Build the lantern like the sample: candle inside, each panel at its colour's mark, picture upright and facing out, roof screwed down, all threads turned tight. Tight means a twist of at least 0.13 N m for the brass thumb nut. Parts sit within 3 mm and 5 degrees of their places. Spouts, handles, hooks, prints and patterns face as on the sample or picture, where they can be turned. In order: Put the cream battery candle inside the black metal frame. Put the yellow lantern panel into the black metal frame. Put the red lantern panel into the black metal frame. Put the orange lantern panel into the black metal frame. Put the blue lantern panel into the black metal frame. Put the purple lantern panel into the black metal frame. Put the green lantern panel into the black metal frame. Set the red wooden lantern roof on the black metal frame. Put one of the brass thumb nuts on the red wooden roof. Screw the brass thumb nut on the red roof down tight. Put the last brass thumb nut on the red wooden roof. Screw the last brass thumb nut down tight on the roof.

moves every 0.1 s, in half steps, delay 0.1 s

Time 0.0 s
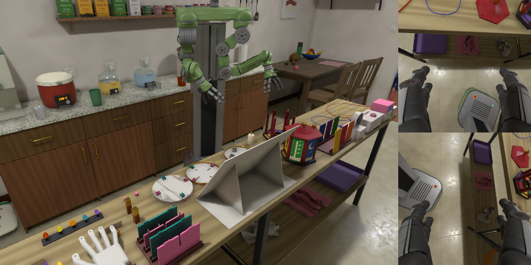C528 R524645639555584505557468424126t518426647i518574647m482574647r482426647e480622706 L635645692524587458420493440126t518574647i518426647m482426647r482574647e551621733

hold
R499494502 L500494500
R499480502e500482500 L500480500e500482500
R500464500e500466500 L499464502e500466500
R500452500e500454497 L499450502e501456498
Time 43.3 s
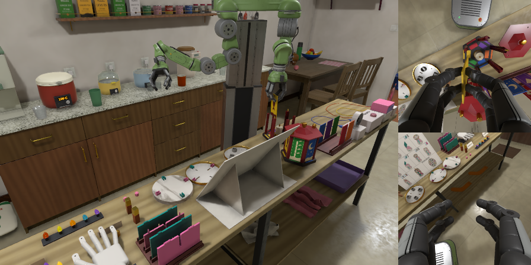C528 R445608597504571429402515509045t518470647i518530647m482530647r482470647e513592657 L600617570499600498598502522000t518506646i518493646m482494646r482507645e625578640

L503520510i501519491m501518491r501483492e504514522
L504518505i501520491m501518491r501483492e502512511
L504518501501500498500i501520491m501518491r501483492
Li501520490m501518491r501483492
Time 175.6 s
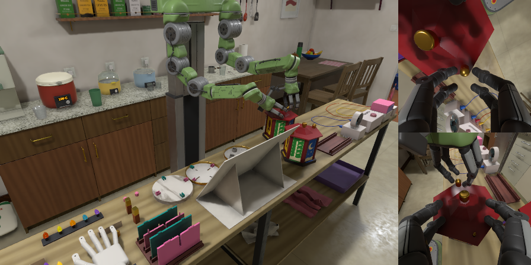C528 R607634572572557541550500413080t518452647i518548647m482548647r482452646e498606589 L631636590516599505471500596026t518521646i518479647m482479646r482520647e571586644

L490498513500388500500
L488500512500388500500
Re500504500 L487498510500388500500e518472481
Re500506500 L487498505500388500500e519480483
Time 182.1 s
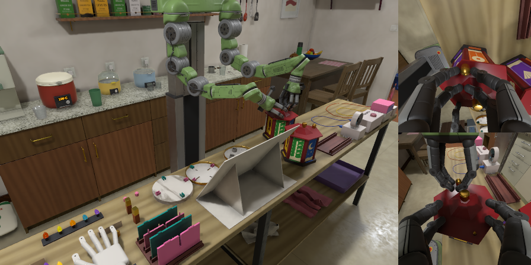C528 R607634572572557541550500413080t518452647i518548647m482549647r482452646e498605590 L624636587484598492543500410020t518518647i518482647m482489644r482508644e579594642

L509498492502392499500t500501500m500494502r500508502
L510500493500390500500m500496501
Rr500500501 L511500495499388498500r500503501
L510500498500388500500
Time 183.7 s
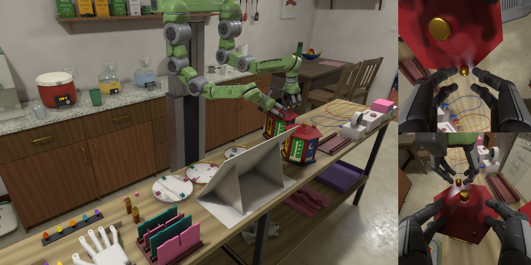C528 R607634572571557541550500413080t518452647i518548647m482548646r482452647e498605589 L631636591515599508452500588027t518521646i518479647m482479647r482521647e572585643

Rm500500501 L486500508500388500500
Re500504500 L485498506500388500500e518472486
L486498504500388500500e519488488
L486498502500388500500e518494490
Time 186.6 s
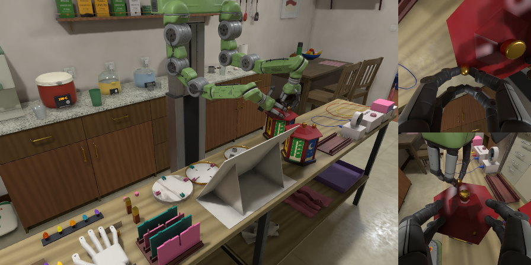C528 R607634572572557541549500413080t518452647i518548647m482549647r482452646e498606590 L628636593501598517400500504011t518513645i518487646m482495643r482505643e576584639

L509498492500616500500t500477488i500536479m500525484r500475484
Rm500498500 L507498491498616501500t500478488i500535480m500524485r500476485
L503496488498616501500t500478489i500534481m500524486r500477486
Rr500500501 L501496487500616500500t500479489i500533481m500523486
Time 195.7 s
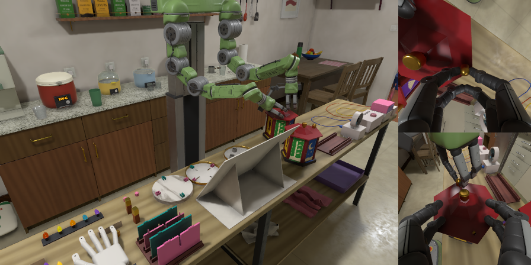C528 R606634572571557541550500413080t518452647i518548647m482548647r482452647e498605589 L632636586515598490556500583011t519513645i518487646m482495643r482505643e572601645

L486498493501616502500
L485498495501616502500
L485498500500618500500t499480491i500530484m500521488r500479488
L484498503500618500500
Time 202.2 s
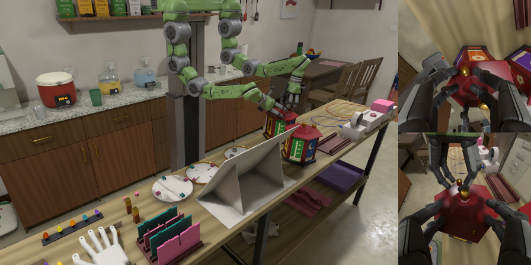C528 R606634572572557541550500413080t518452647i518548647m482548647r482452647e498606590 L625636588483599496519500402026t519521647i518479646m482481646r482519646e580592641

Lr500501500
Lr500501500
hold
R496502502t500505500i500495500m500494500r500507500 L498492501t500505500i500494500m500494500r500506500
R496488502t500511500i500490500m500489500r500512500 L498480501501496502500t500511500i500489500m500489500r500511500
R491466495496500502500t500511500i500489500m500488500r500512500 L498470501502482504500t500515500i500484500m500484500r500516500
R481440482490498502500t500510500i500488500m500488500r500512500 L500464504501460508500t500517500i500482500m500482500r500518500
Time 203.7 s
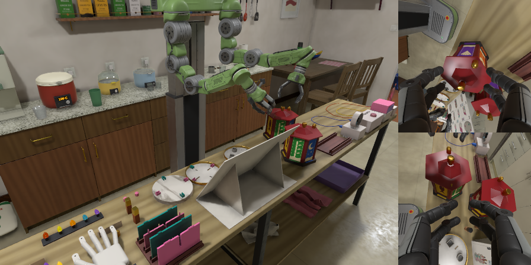C528 R584622543562577515557469424019t518481645i518517645m482516645r482484644e494602585 L626624590468593480591524467080t519548647i518452646m482452647r482548647e582576647

R415494412457490516500t500494502 L502486510517420536500e514486512
R411496414458490518500 L502486510518422538500e515496509
R409496415458490520500e483502492 L502486510522422541500e515504509
R408494417458490520500e491494495 L501488508522424543500e515504509
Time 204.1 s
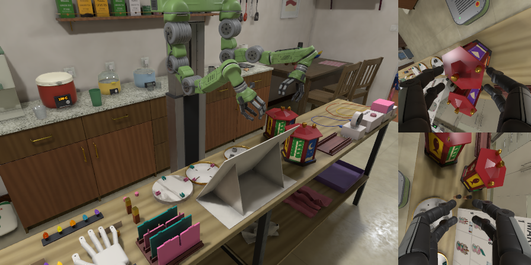C528 R564621521551585491567454442029t518477646i518522647m482523647r482477646e490602582 L626620592459585468580550532080t519548647i518452646m482452647r482548647e585573650

R407496420458490520500e480506498 L502490510526426546500e515498509
R406498421457490522500e481518497 L502490510527428547500
R402498422458492524500 L502488510527430549500
R402494422460492523500 L501490508530430550500
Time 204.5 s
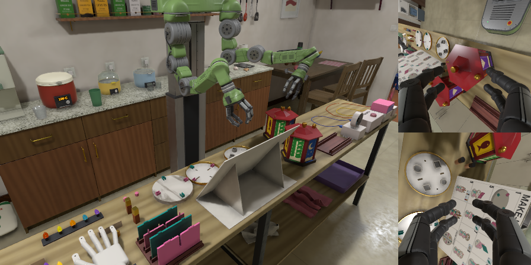C528 R545621503540586469578450462029t518477646i518522647m482523647r482477646e485604581 L627618593452577459532559574080t519548647i518452646m482452647r482548647e588570652

R401496425461490525500 L501490508531434552500
R402498427461490525500 L502490510532436554500
R402498427462492527500 L502490510532438556500
R401496429463492526500 L502490510535440557500
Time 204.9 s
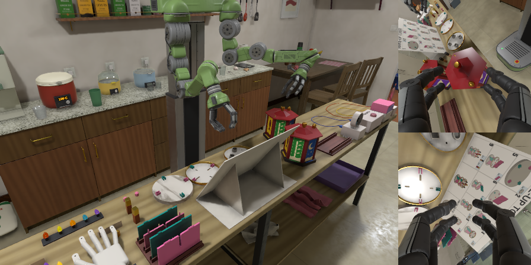C528 R527620489530582451587455478029t518477646i518522647m482523647r482477646e482607581 L628616594446569451478544587080t519548647i518452646m482452647r482548647e590569654

R411496438467494525500 L501492508532450554500
R424498450472496521500 L500494506527460543500
R448498465480498515500 L500494504519474529500
R473500481489498509500 L499496503510486518500
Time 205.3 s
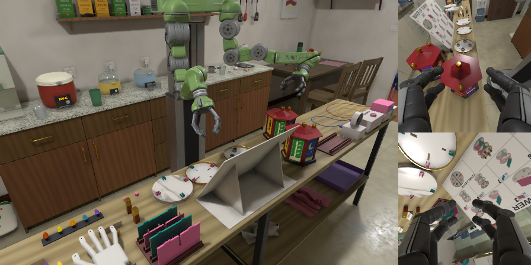C528 R508619475520573435594467492029t518477646i518523647m482523647r482477646e478610582 L628614596441560445437509577080t519548647i518452646m482452647r482548647e592570656

R489500494 L499498503504494509500
hold
hold
hold
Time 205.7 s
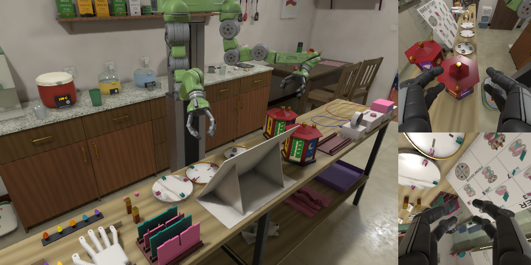C528 R505619473518571431595471494029t518477646i518523647m482523647r482477646e477611582 L628614596440557444431499573080t519548647i518452646m482452647r482548647e593571656

B501499500
B502493500
B505485500
R497502497 B507476499
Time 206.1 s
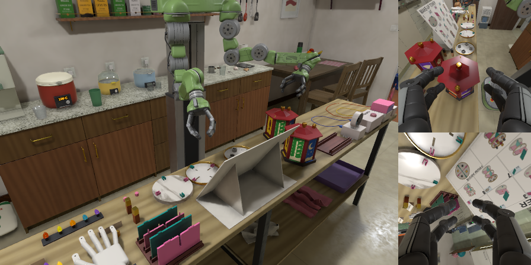C528 R504618471517570431595471494029t518477646i518523647m482523647r482477646e476611580 L628614594440557444431500573080t519548647i518452646m482452647r482548647e591571653

B510468499
B512461499
B515454499
B516449498
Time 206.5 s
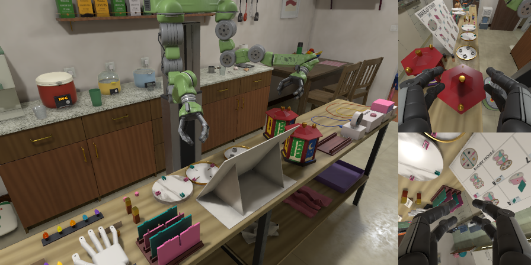C528 R495619459517571431595471494029t518477646i518523647m482523647r482477646e469611570 L619614581440557444432500573080t519548647i518452646m482452647r482548647e585571644

B517444498
B519440499
B520437499
B521434498
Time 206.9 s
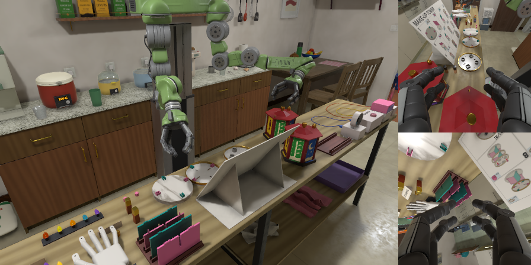C528 R481619438517570431595471494029t518477646i518523647m482523647r482477646e456611550 L605614560440557444432500573080t519548647i518452646m482452647r482548647e572571623

B521433498
B521432498
B521434498
B520436498
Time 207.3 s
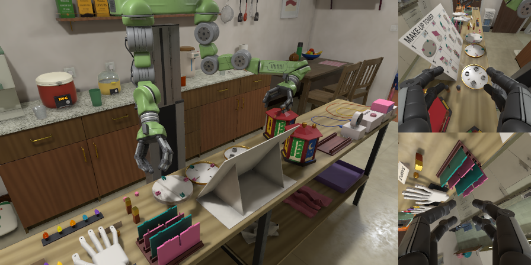C528 R461619409517571431595471493029t518477646i518523647m482523647r482477646e435611519 L586614531439557445433500574080t519548647i518452646m482452647r482548647e552571591

B519439499
B518442499
B517447499
B515453498
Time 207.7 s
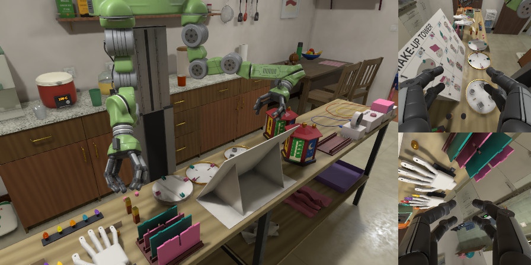C528 R448619390517571431595470493029t518477646i518523647m482523647r482477646e424611503 L573614511439557445433500574080t519548647i518452646m482452647r482548647e541571575

B512459499
B510466499
B508474500
B506482499
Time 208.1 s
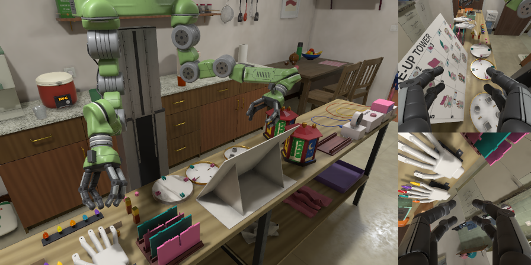C528 R436619375516571431595470492029t518477646i518523647m482523647r482477646e411611485 L562614495439557445433500574080t519548647i518452646m482452647r482548647e529571557

B504490500
hold
hold
hold
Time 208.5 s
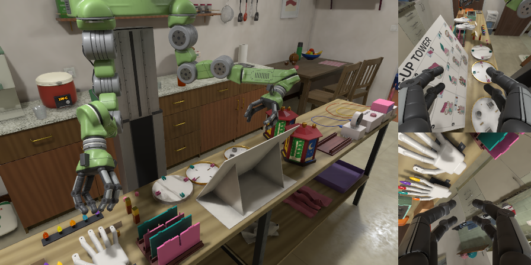C528 R435619372516571431595471492029t518477646i518523647m482523647r482477646e410611483 L561614493439557445433500574080t519548647i518452646m482452647r482548647e527571554

hold
hold
hold
hold
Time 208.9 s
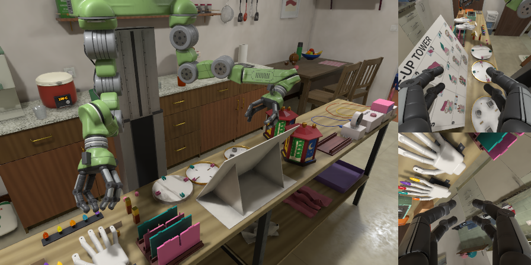C528 R436619373516571431595471492029t518477646i518523647m482523647r482477646e410611483 L562614494439557445433500574080t519548647i518452646m482452647r482548647e528571554

hold
hold
hold
R497502508505500502500t500501500i500499500m500499500r500501500
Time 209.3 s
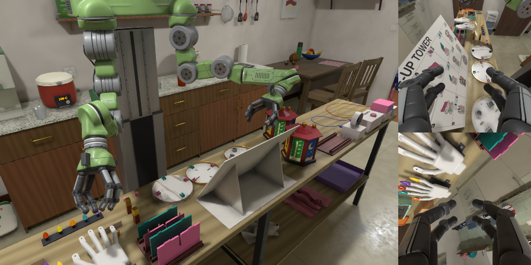C528 R436619373516571431595471492029t518477646i518523647m482523647r482477646e410611483 L562614493439557445433500574080t519548647i518452646m482452647r482548647e527571554

R495506513513500505500t500508498i500487496m500488497r500512497
R493512523524500509500t500502500i500497500m500498500r500502500
R492518532533500514500t500506498i500491497m500491497r500509497
R491524539539500518500t500499501i500504501m500503501r500497501
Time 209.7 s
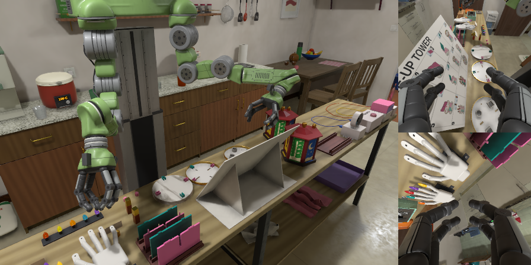C528 R434622378511581443597478488018t518482646i518516645m482517645r482483645e411608480 L562614493439557445433500574080t519548647i518452646m482452647r482548647e527571554

R490526542543498518500i500504501
R490526542545498517500i500505502m500504502r500496502
R490524542545500517500
R488526542546500519500
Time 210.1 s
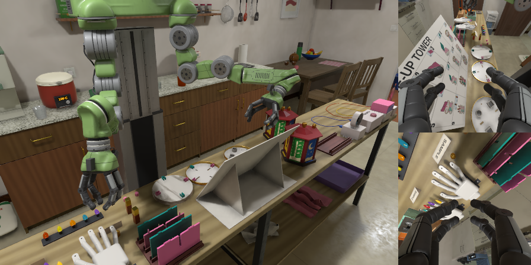C528 R433628387500596470599495485022t518481646i518519646m482519647r482481646e414601473 L562614493439557445433500574080t519548647i518452646m482452647r482548647e527571554

R488526542546498519500
R490526542543498518500
R490526542543498518500
R488534542545500517500
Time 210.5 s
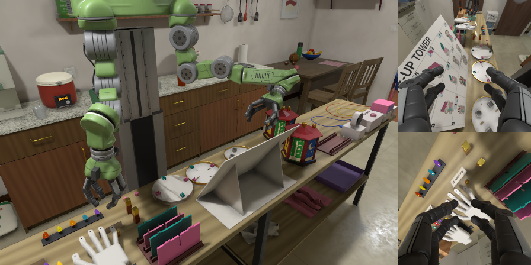C528 R430633395489599498599511487022t518481646i518519647m482519647r482481646e416595468 L562614493439557445433500574080t519548647i518452646m482452647r482548647e527571554

R488544542544500515500
R489558540536500512500
R491570535528498509500
R494572527516500506500
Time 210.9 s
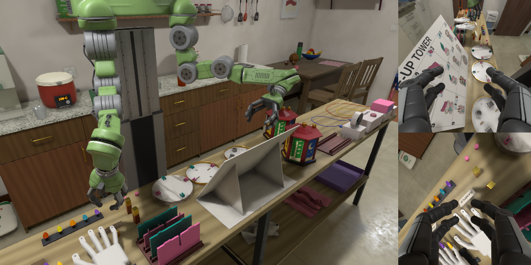C528 R428644404478594526597525492022t518481646i518519647m482519647r482481646e419587462 L562614493439557445433500574080t519548647i518452646m482452647r482548647e527571554

R495562518505500502500
R496540511
R497518503
hold
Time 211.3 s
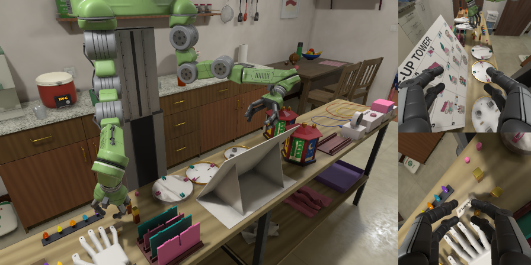C528 R428655407476592530596527494022t518481646i518519647m482519647r482481646e419593462 L562614493439557445433500574080t519548647i518452646m482452647r482548647e527571554

hold
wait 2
Rt500480500
hold
hold
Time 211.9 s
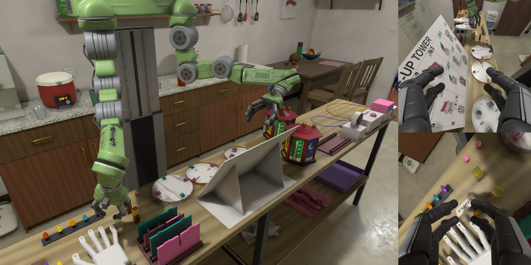C528 R428655407477592530596526494033t518470647i518519647m482519647r482481646e419594462 L562614493439557445433500574080t519548647i518452646m482452647r482548647e527571554

hold
hold
hold
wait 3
R501506502496498500500
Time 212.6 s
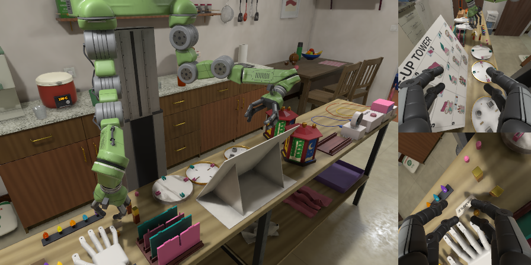C528 R428655407477592530596526494042t518461646i518519647m482519647r482481646e419594462 L562614493439557445433500574080t519548647i518452646m482452647r482548647e527571554

R504514500491498500500
R508526499485498500500e502524523
R511536495478496501500e501528528
R512540497480496500500e502532525 Le502502499
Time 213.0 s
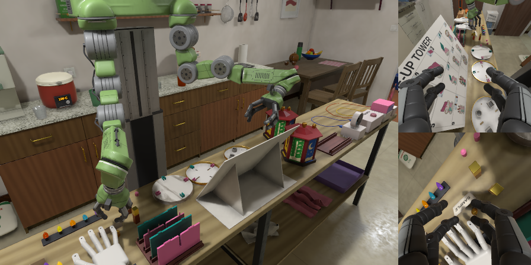C528 R429659406476594522596526493042t518461646i518519647m482519647r482481646e419597465 L562614493439557445433500574080t519548647i518452646m482452647r482548647e527571554

R510536498487496499500
R506532499
R504530500
R503520501
